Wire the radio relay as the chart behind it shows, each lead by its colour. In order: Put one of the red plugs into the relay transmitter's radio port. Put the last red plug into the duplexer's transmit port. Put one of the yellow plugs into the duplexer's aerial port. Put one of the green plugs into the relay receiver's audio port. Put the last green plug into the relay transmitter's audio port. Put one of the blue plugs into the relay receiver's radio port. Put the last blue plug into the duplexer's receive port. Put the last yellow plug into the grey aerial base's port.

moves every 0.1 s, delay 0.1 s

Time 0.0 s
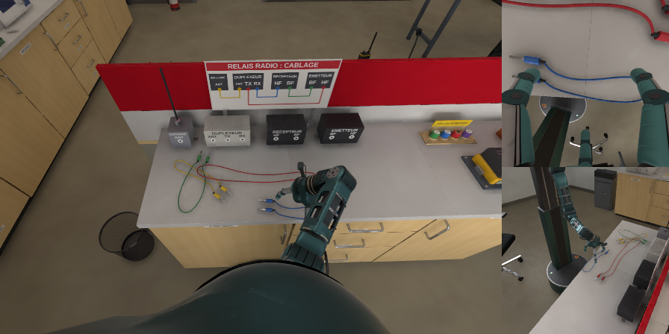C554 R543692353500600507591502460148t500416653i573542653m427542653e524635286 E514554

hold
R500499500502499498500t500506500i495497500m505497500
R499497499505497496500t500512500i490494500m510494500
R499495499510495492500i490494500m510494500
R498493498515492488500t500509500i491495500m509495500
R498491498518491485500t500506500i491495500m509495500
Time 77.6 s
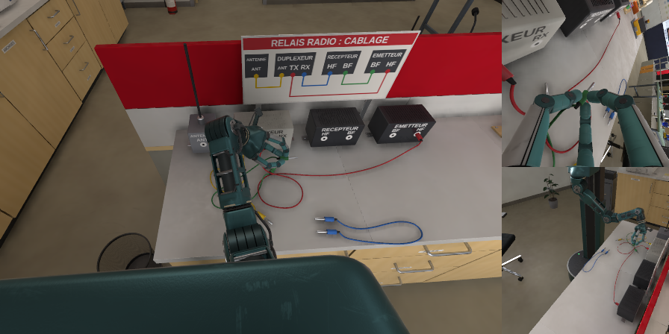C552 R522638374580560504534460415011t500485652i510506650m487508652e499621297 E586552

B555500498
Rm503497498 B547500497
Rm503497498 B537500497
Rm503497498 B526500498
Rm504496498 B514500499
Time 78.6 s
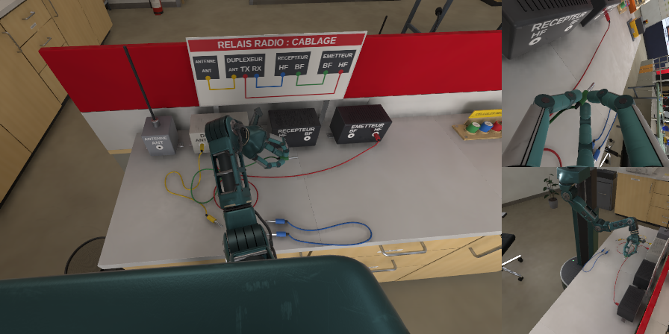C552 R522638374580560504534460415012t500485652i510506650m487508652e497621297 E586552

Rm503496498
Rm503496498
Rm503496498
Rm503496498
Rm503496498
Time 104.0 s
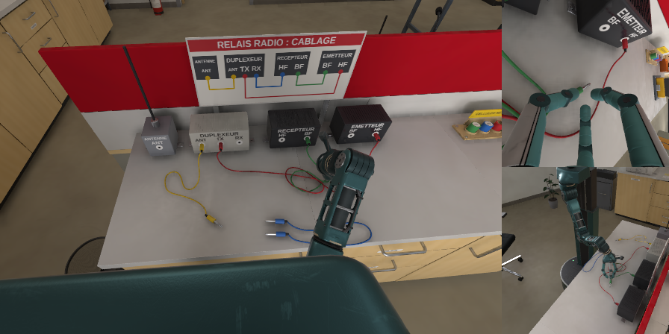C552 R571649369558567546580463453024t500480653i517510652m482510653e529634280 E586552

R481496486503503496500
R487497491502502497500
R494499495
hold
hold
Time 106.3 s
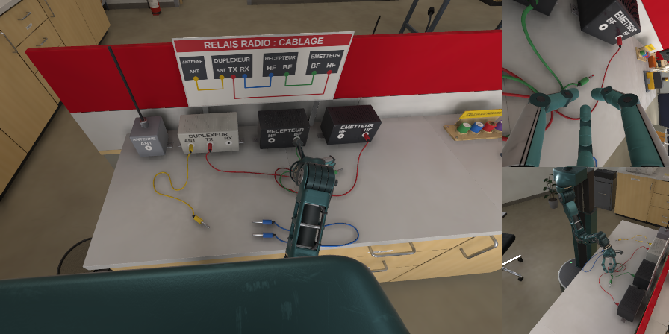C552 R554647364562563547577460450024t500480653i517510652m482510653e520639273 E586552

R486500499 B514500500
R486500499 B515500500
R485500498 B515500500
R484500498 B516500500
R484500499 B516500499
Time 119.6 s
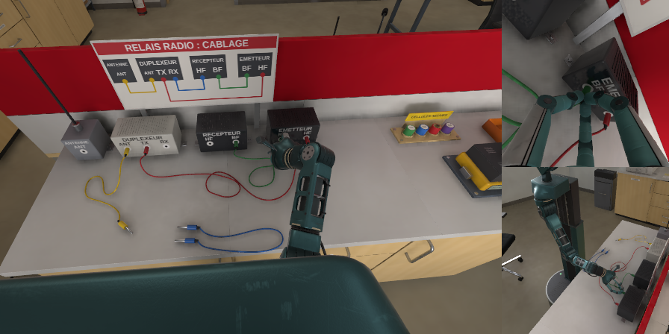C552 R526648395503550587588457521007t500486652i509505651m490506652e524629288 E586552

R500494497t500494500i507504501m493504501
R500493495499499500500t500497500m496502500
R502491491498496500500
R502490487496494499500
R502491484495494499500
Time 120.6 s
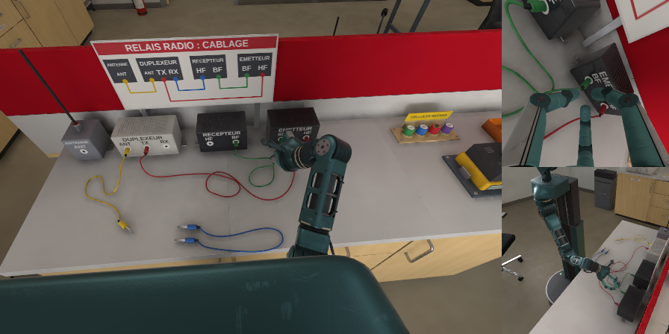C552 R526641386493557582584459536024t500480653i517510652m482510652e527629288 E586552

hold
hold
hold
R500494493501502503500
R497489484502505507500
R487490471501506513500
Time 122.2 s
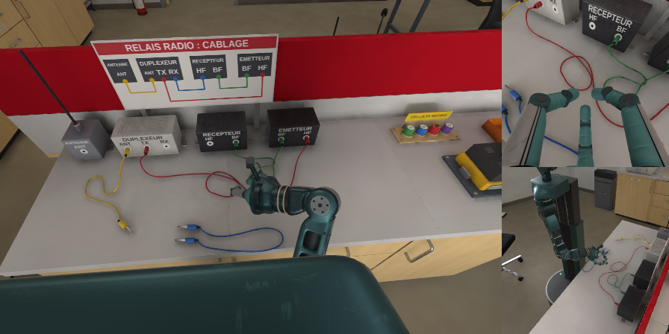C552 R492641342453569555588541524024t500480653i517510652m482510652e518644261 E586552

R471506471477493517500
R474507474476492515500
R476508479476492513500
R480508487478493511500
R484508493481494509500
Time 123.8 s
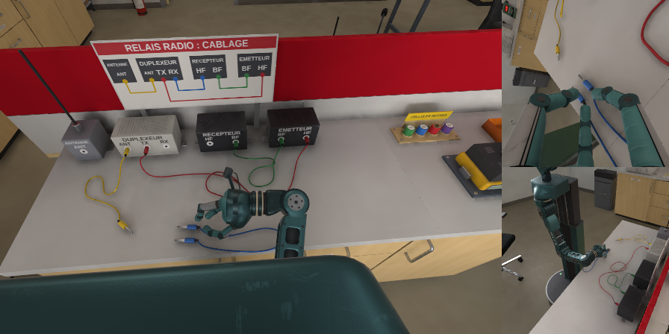C552 R465650326423564501564577499024t500480653i517510652m482510652e514644262 E586552

R478513500500501501500
R488514500500501501500
R495513500
R498510500
R500507500
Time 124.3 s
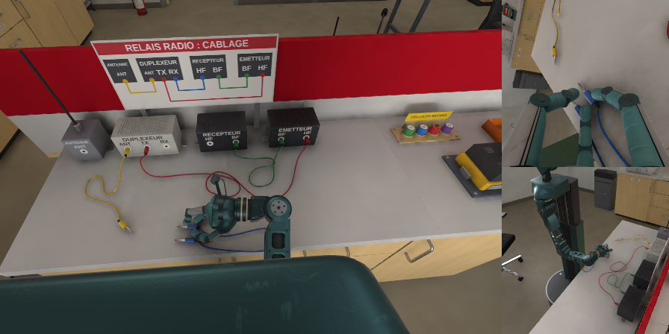C552 R458657326422563501563578499024t500480653i517510652m483510652e512645260 E586552

R500504500t500503500i498499500m502499500
R500503500t500505500i496498500m503498500
R500503500t500505500
Rt500505500i496498501m503498501
Ri499500500m500500501
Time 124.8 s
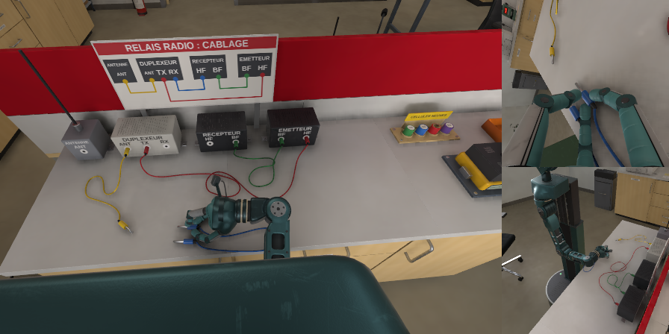C552 R458657326422563502563578499015t500485653i514508652m486508652e512645260 E586552

Rt500502499i497498498m503499499
R500501500t500504497i493496495m506496496
R500497500t500504497m507496496
R500491500
R500483501
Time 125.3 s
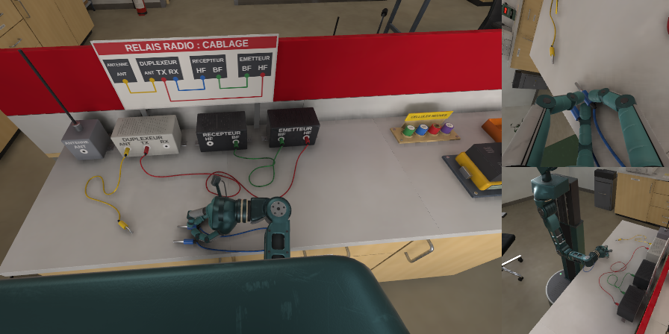C552 R459656326422563502563578499010t500490650i513507651m487508652e512645260 E586552

R500477502
R500477506
R500482509
R500490507
hold
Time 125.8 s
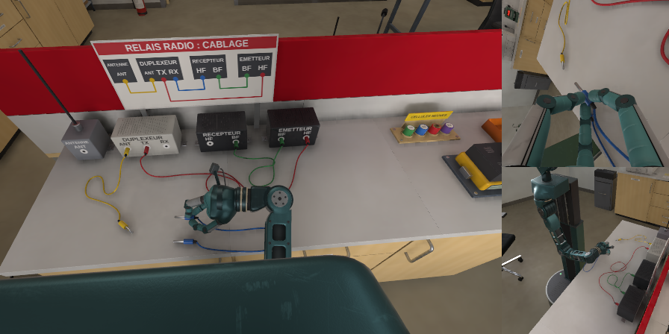C552 R459646329422563502563578499009t500491650i513507651m487508652e512643264 E586552

hold
hold
hold
hold
hold
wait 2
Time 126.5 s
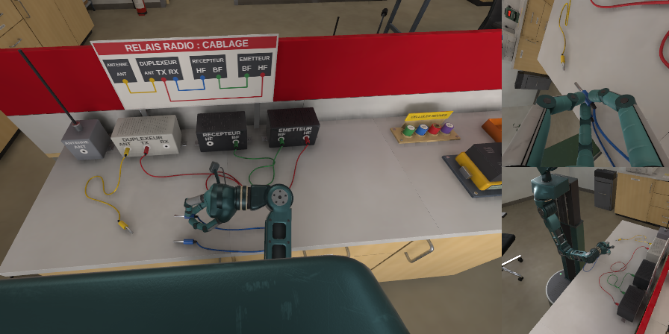C552 R459646329422563502563578499009t500491650i513507651m487508652e512643265 E586552

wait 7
R500496500502503503500
R500491501505506506500
R501486502508510510500
R502482505511515513500
R502484510511519513500
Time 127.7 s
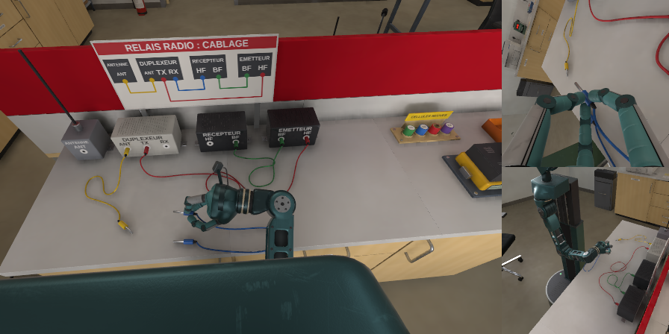C552 R459642330417553516554584499009t500491650i513507651m487508652e512645256 E586552

R503489516510521512500
R503494522508523511500
R504498525506525510500
R504501526503525509500
R503502526501525509500
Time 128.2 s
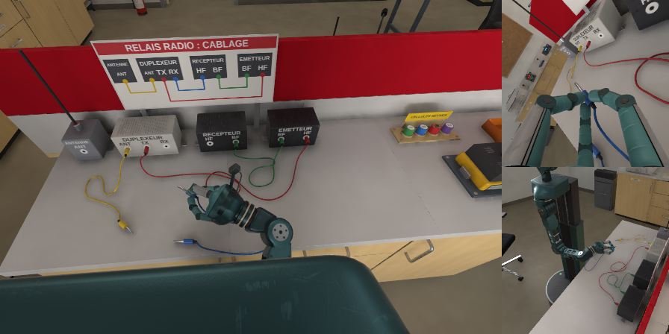C552 R461637342424532556534594494009t500491650i513507651m487508652e511648243 E586552

R503501527499524509500
R504502528497524508500
R504503530494524506500
R503504532492523503500
R502504533489521501500
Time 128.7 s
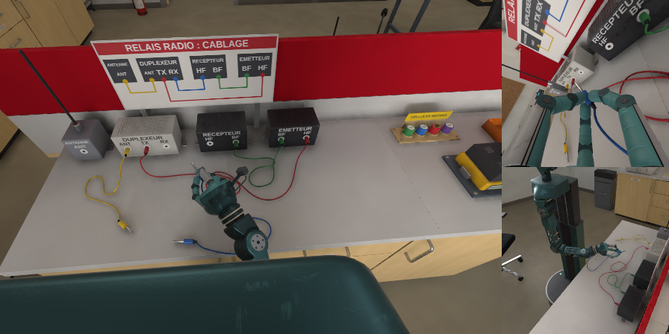C552 R463638358451527583516596478009t500491650i513507651m487508652e509647243 E586552

R502504533487520500500
R503507533485519499500
R502512532483518497500
R499515526482514495500
R499514519484510494500
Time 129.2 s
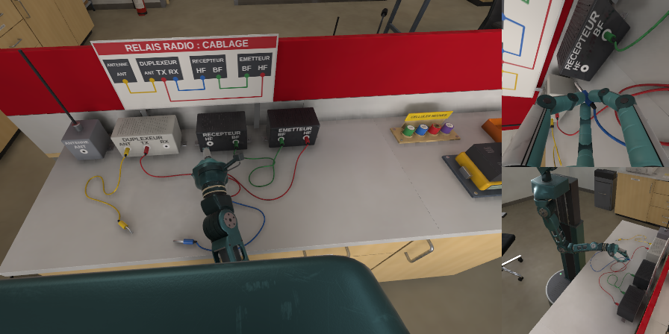C552 R465643375481550584506586450009t500491650i513507651m487508652e501644260 E586552

R499512512488506495500
R499507506493504496500
R500503502496502498500
hold
hold
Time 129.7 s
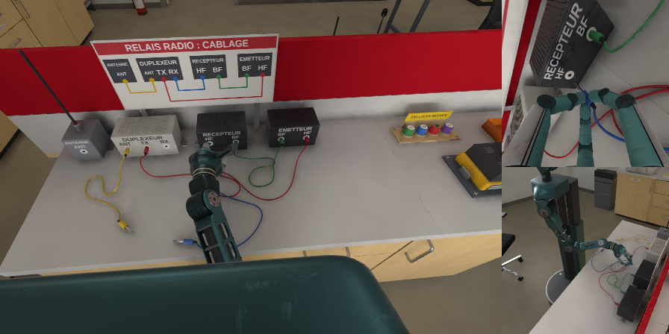C552 R465648379492565576506576436009t500491650i513507651m487508652e497641266 E586552

R500499500
hold
hold
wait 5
R499500504501500500500
R499500508502500500500
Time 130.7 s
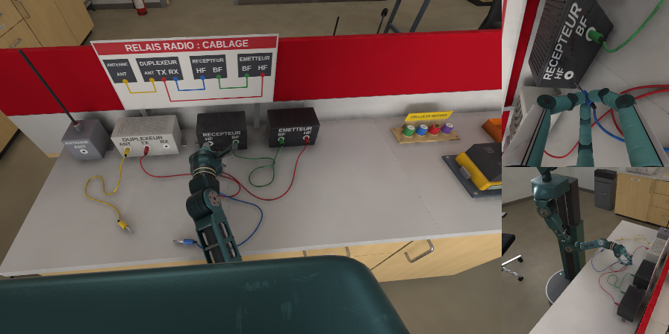C552 R465648380492564576506577436009t500491650i513507651m487508652e497641267 E586552

R499500511502501500500
R499500511502501500500
R499500509
R499500507
R499499507
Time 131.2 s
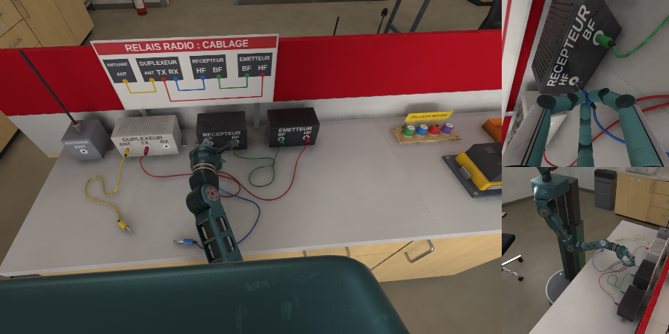C552 R464648385493562578506578438009t500491650i513507651m487508652e496639270 E586552

R500499506
R500500506
R499500505
R499500505
R500500504
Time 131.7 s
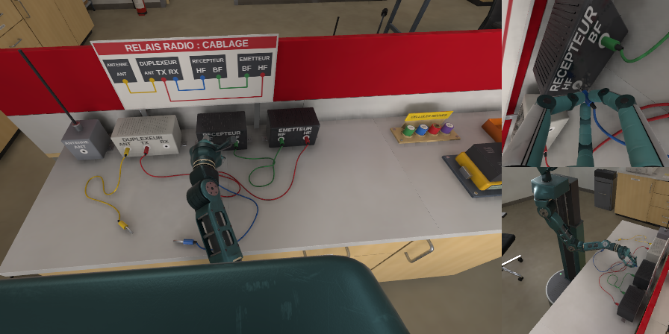C552 R464648388493562578506578438009t500491650i513507651m487508652e495638273 E586552

hold
hold
hold
hold
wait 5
R500503500505501501500
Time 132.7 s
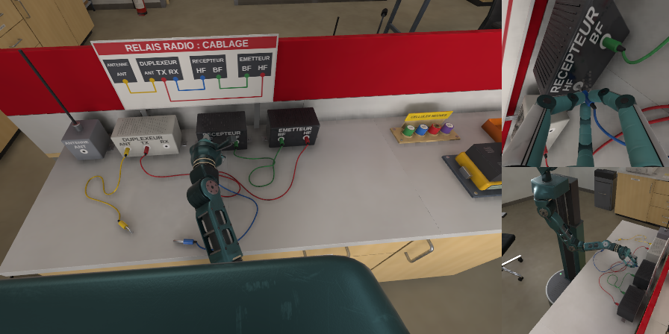C552 R464648389493562578506578438009t500491650i512507651m487508651e495638273 E586552

R501506499510501501500t500498501i496498498m504498498
R500508498511500501500t500494502i500500501m501500500
R500506499511500501500t500492503i503502501m498501501
R500507499510500501500i503502501
R500508498510500501500i503502501m498501501
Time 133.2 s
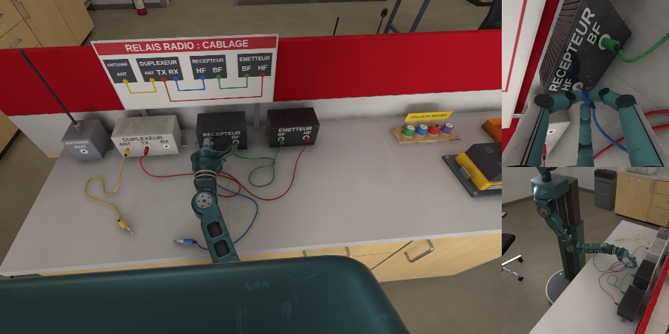C552 R464650389492547588504588453017t500484652i515508652m485509652e496640269 E586552

R499503499508500500500
R499500499504499500500t500501500i500500501m501500500
R499499500t500501500i496498500m505497500
R500500501i495497500
R500500502i495497500m505497500
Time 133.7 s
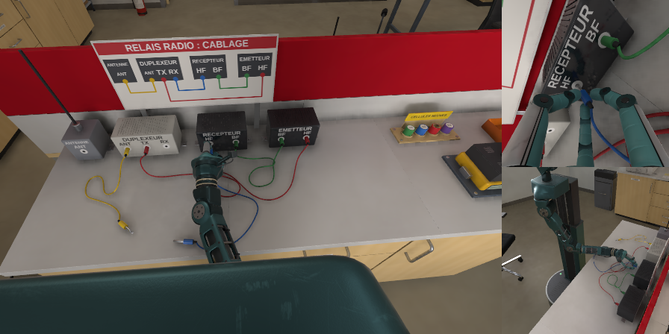C552 R464651388492540591504591460015t500483653i514508653m487507653e496640269 E586552

Ri499499500m505497500
R500499501t500507497i491495495m509495495
Rt500517491i479488485m520488485
Rt500522487i472484478m526485478
Rt500517491i477486484m521488484
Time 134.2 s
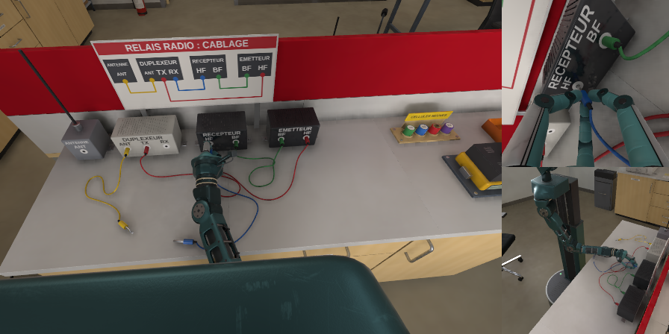C552 R464651389492540591504592460009t500486651i512507652m491505652e496640269 E586552

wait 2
R499500500
R498499500
R498499502
R498499505
R499500508
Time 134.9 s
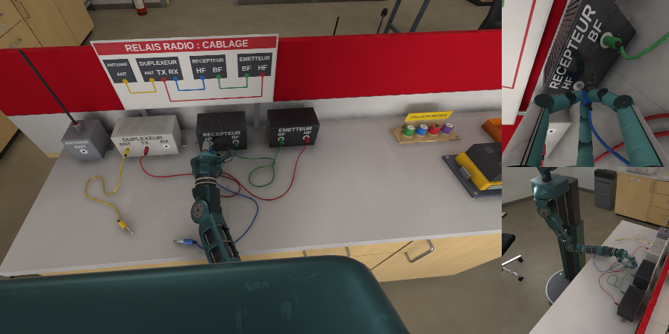C552 R463651389492540591504592460009t500486651i511507652m491505651e496640270 E586552

R499500510t500518490i475485482m523487483
R499500512t500520488i473484479m526485480
R498501513t500523486i470482476m529484476
R498500513
R498500515
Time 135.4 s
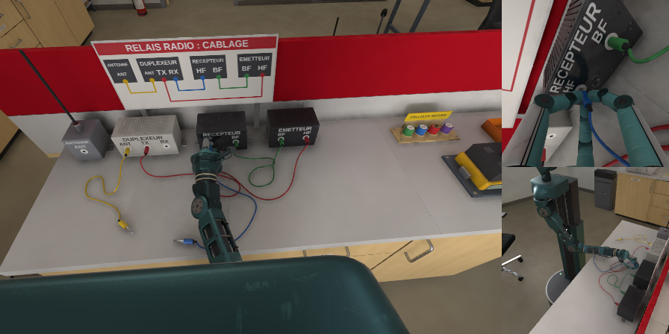C552 R463651393492540591504592460008t500487650i511507651m491505651e494638274 E586552

R498500516
R498500516
hold
hold
R499500504
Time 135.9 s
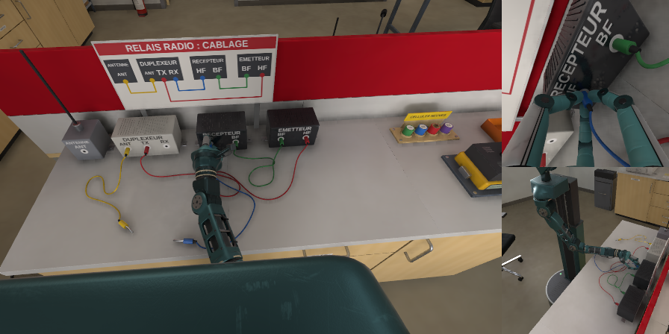C552 R463650396492540591504592460007t500488650i511507651m491505651e494637277 E586552

R499500500t500517491i476486484m523487484
R499500500t500506497i491495495m508495495
R499500501t500500499i501500500m499500500
R499500501t500499500
R499500500t500499500i501501500m499501500
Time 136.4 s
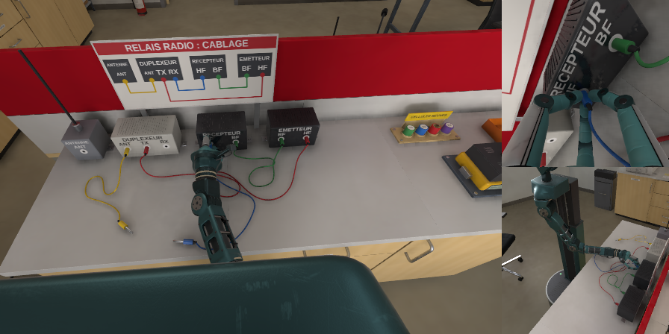C552 R463650395492540591504592460011t500486651i513508652m489506652e494637275 E586552

Rt500498499i501501499m499501499
R500501498t500494500i505503499m494504499
R500500494t500487501i510506500m489506500
R501498491t500488502i509505501m490506501
R501494487t500494502i505503501
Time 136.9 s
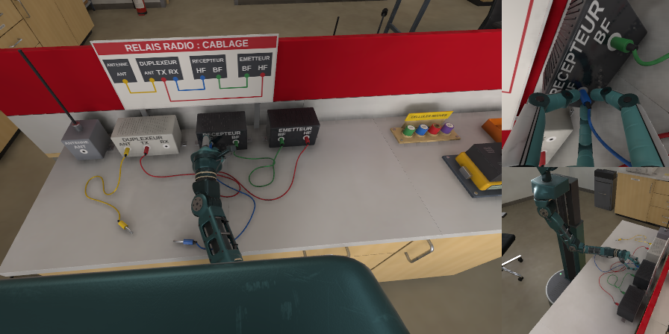C552 R463650393492540591504591460027t500477651i520511652m482510651e495638272 E586552

R502491484
R502488485
R501487488
R500489492
R500492495
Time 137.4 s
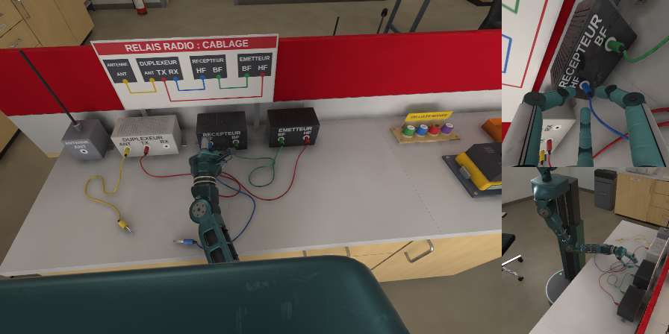C552 R463645386492540591504591460035t500473653i523513652m478513652e497641266 E586552

R501496497
hold
hold
R500500500
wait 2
R501495494501496501500t500505500i496498500m503498500
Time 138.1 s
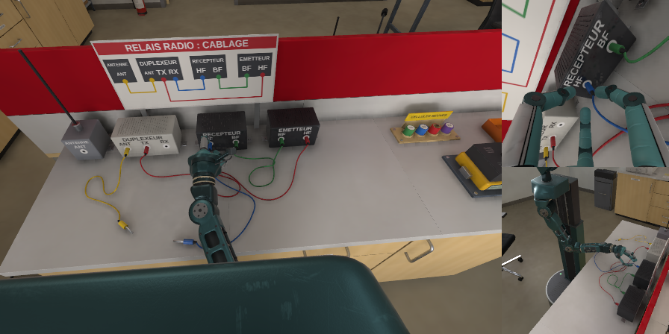C552 R464644385492540591504591460035t500474653i523513652m478513652e497642265 E586552

R503491487502491502500
R506490475502485502500t500505500i496498500
R509491465501480501500t500503499i497498499m502499499
R510494458499478500500t500511496i487492494m513493495
R510498456497478499500t500502499i498499499m501499499
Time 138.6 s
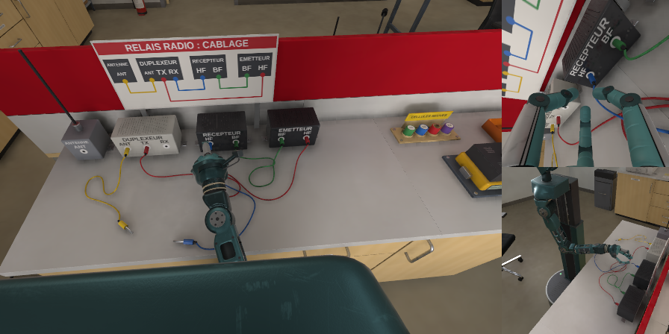C552 R466640373469538587511592463025t500479652i518511652m481511652e506646252 E586552

R510501456496478498500t500508497i490494495m510494496
R510501457496479497500t500495502i506503503m495503503
R510502457496479497500
R510503457496479496500
R510503457497478495500
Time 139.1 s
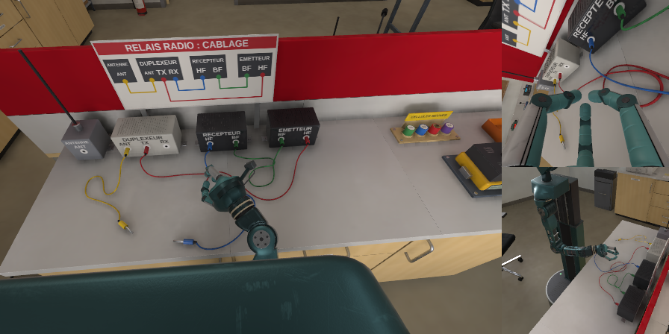C552 R470641348441546566529589465020t500481652i516509651m484509652e511648240 E586552

R509504457497477494500
R509504458497476493500
R508504459498475492500
R506505461499474492500
R503507466499473492500
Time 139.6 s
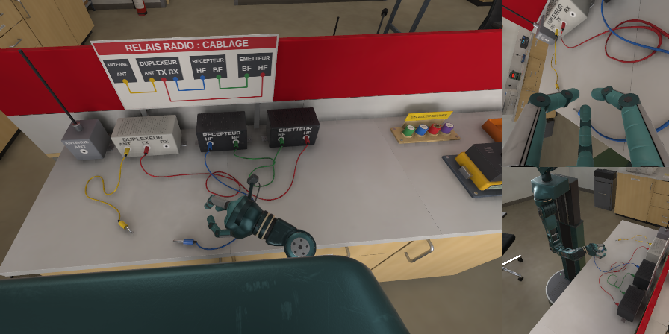C552 R474643322425558532555582482024t500480652i518510652m482510652e512648241 E586552

R498508478498475493500
R494508490496479495500
R493506497496485498500
R494504500497491499500
hold
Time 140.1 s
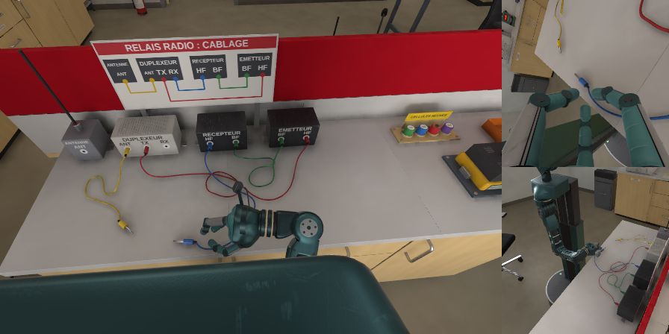C552 R473647315423564505564577497024t500480652i518510652m482510652e514646252 E586552

R499500501500498500500
hold
R500500500500500500500
R500500500
hold
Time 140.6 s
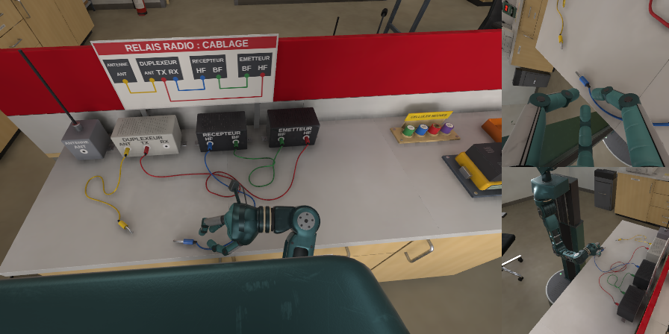C552 R472647315423564502564577498024t500480652i518510652m482510652e514646253 E586552

hold
R490503500
R480506500500501501500
R472509499500502501500
R470510499500502501500
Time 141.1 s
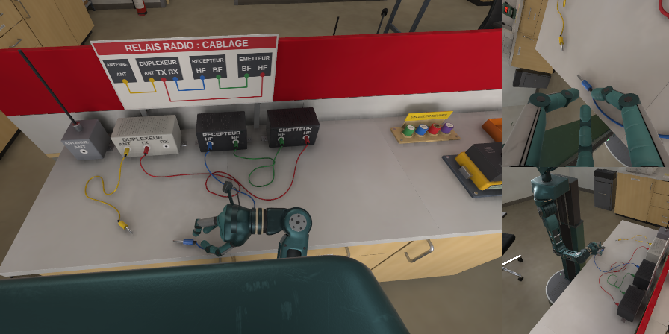C552 R465649315423564503563577497024t500480652i518510652m482510652e512647250 E586552

R477513499
R487514500500501501500
R494513501
R498511500
R500508500
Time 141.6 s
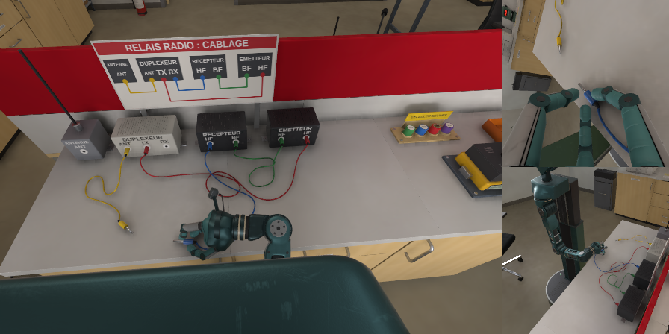C552 R457656315422563504563578496024t500480652i518510652m482510652e511647247 E586552

R500504500t500502500i498499500m502499500
R500502500t500504500i496498500m504498500
R500503500
Rt500504500i497498500m504498500
Rt500504500i497498500m501499500
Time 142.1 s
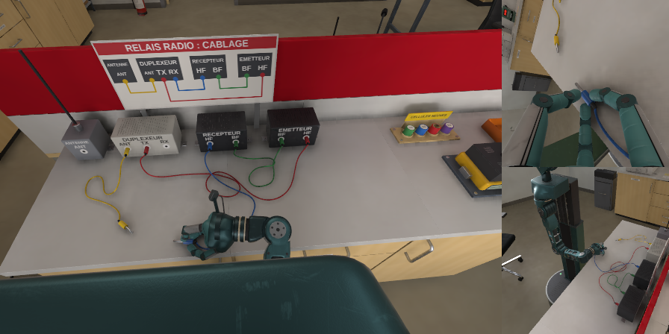C552 R458657315422563504563578496016t500484652i514508652m486508652e511647247 E586552

Rt500502499i497499499m503498499
R500500500t500504497i494496496m507496496
R500497500i493496496
R500491500m507496496
R500482501500499500500t500501500
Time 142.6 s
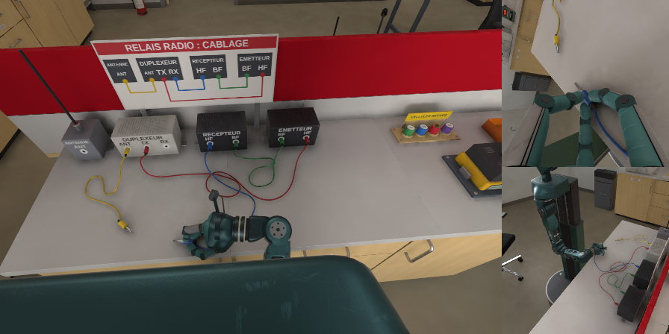C552 R458656315422563504563578496010t500489649i513507651m487507652e511647247 E586552

R499475505500498500500
R498474517500497500500
R497476530500496500500
R497482540500495500500
R497489545500495500500
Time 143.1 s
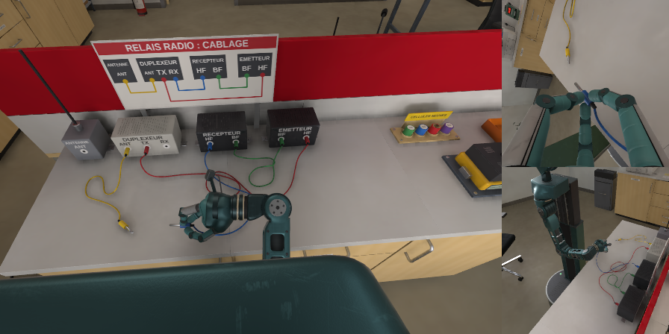C552 R457644326422563499563578500010t500489650i513507651m487507652e511643264 E586552

R496493546500495500500
R496495544500495500500
R497496535501497500500
R498497525501498500500
R499498513
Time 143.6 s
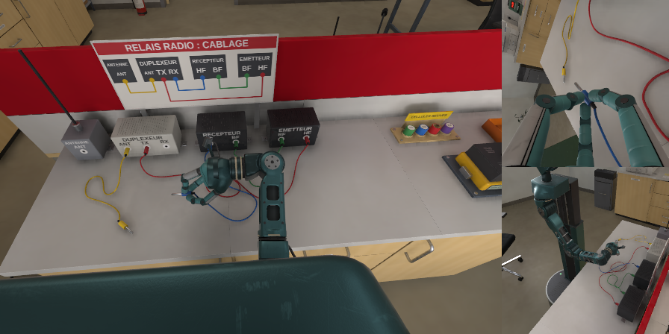C552 R455641346422563493562578505010t500489650i513507651m487507652e511632286 E586552

hold
hold
hold
hold
hold
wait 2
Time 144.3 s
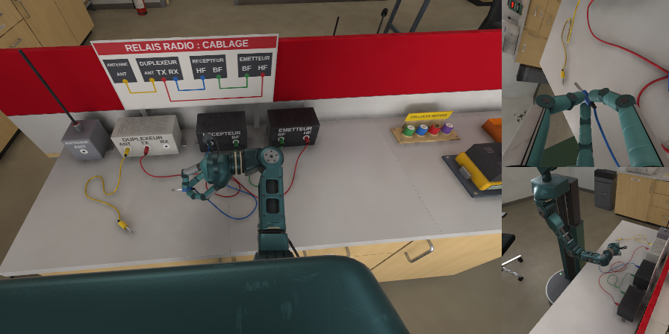C552 R455641348422563494563578505010t500489650i513507651m487507652e511631287 E586552

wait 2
B497500500
B487500501
B471500503
B457500505
B451500507
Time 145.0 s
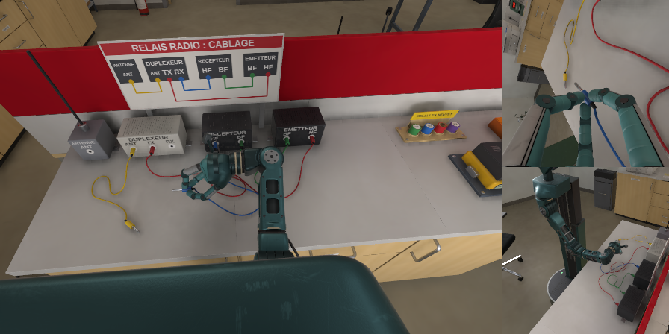C552 R454641347422562493562578505010t500489650i513507651m487507652e509631287 E586552

B453500506
B464500505
B482500503
hold
hold
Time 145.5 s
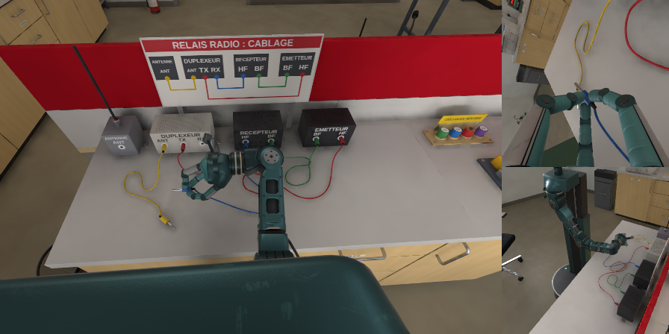C552 R455641348423563494563578505010t500489650i513507651m487507652e512631287 E586552

hold
hold
hold
hold
hold
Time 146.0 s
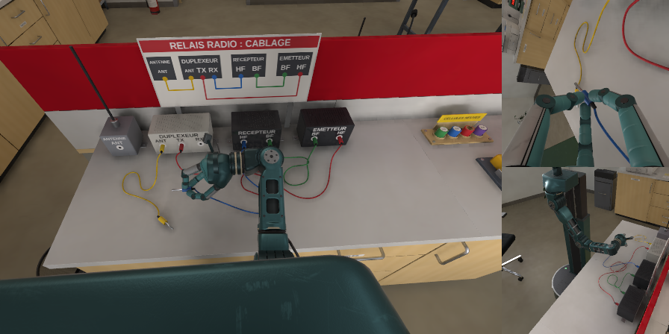C552 R455641348423563494563578505010t500489650i513507651m487507652e511631287 E586552

hold
hold
hold
hold
hold
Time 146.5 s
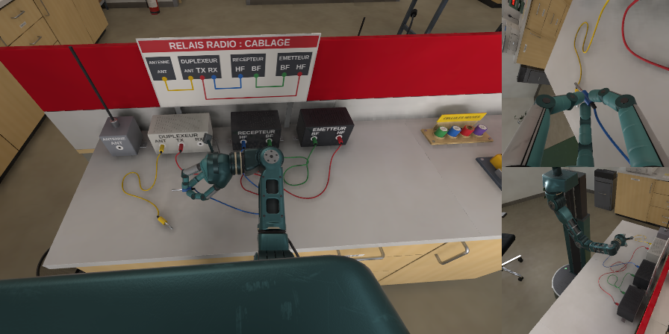C552 R455641348423563494563578505010t500489650i513507651m487507652e511631287 E586552

hold
hold
hold
hold
hold
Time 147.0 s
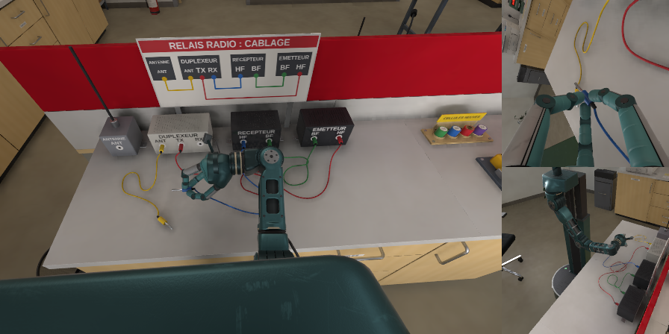C552 R455641348422563494563578505010t500489650i513507651m487507652e511631287 E586552

hold
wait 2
R500499501502503503500
R500498503504507505500
R501497506506513509500
R501497508508519511500
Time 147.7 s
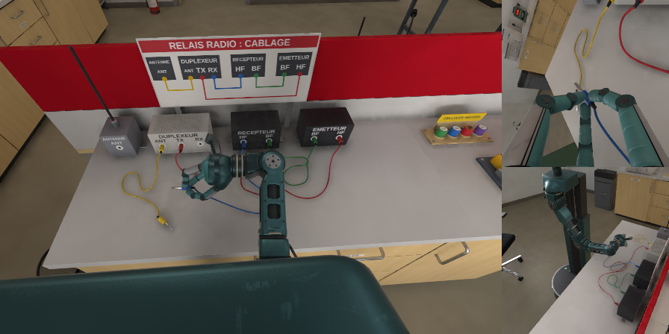C552 R455640349418557505557582503010t500489650i513507651m487507652e511634282 E586552

R502501510509522511500
R501503512508524510500
R501505513506525509500
R500506513505526508500
R500506513503526509500
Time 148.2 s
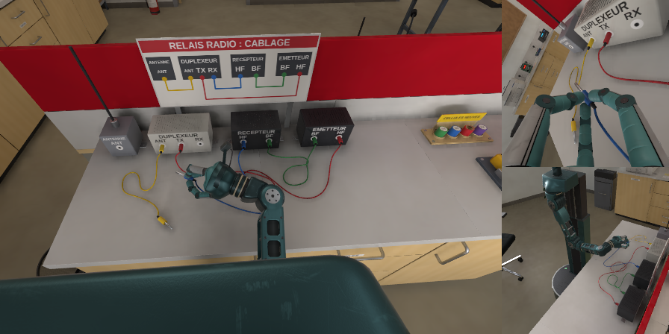C552 R455641357421539548541591493010t500489650i513507651m487507652e510644263 E586552

R500506513500526509500
R500506514498526507500
R500505515497525505500
R500505516495524503500
R500505516493523501500
